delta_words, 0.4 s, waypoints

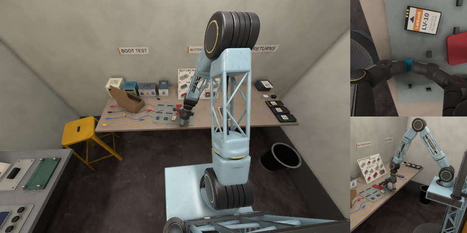R 60 823 588, -15 99 6, 21 -3 98, 8, tips 0 -16 158, 30 124 157, 0 15 160, -30 121 160. Camera 1639, 0 79 61, 100 0 0

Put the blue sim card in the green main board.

R right 0 tipaway 0 close 8t500501499i500495504m500496498r500498502
